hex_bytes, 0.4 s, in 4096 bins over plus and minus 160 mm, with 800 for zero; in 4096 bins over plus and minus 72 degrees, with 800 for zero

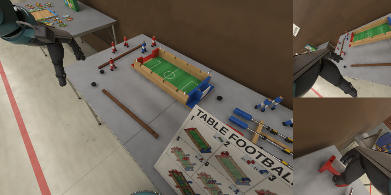R 763 501 189, 0 100 0, 86 0 -51, 45, tips 15 14 125, 21 75 126, 4 74 126. L -214 240 307, 0 100 -3, -8 -3 -100, 96, tips 15 12 123, 21 -106 124, 4 -106 125. Base. Camera 559, 0 77 63, 100 0 0

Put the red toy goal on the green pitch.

8008007CE800800800B5480D8EF7D28017967DE7FF7BC7ED800800800800800800000800800800800800800800800800800800800
